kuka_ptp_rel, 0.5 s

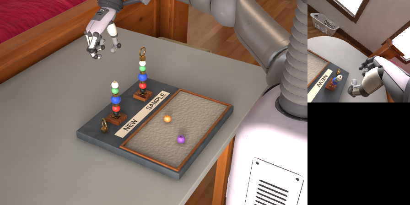R joints 107 40 70 49 144 90 112, 560 -205 202, -19 3 -98, 17 98 0, 19, tips 14 17 91, 14 61 91, 6 37 62, -8 34 55. Torso joints 624. Base. Camera -45 527 713, 44 -70 -57, -84 -54 1

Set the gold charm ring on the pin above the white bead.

PTP_REL {A1 0.19, A2 0.03, A3 -0.09, A4 0.16, A5 -0.20, A6 -0.12, A7 0.15}
GRIP(29.5)
SET_thumb({thumb_x -0.2, thumb_y -8.8, thumb_z 9.4})
SET_index({index_x -2.0, index_y 12.1, index_z 10.8})
